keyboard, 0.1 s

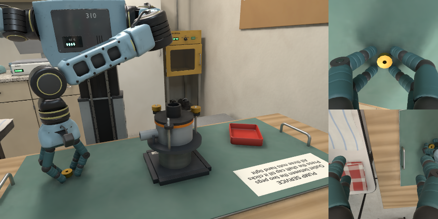R -460 79 423, 0 100 0, 99 0 17, 112, tips 19 -66 131, 19 66 131, -19 66 131, -19 -66 131. L -250 301 440, 0 100 0, -78 0 -63, 19, tips 19 18 131, 19 -17 131, -19 -17 131, -19 17 131. Base. Camera 322, -1 33 94, 100 4 0

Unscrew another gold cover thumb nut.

L> d7 r14 w2 e5 z4 thumb -1 1 0
